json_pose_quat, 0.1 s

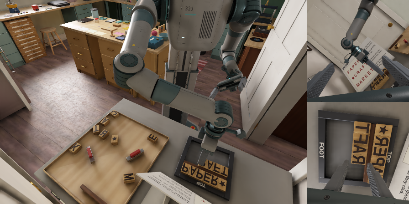R 605 1 903, 1 0 -100, 88 -47 1, 49. L 360 130 1059, 83 -54 15, -32 -67 -67, 128. Base. Camera 968 -223 1530, -75 1 -66, 0 100 2
{"right": {"position": [0.605, 0.001, 0.903], "rotation": [0.003, 0.856, 0.516, 0.003], "gripper": 0.049}, "left": {"position": [0.360, 0.130, 1.059], "rotation": [0.060, -0.515, 0.401, -0.755], "gripper": 0.128}, "base": [0.000, 0.000, 0.000]}

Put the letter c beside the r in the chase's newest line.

{"right": {"position": [0.572, -0.048, 0.925], "rotation": [0.004, 0.906, 0.424, 0.002]}, "left": {"position": [0.360, 0.129, 1.059], "rotation": [0.061, -0.515, 0.402, -0.755]}}
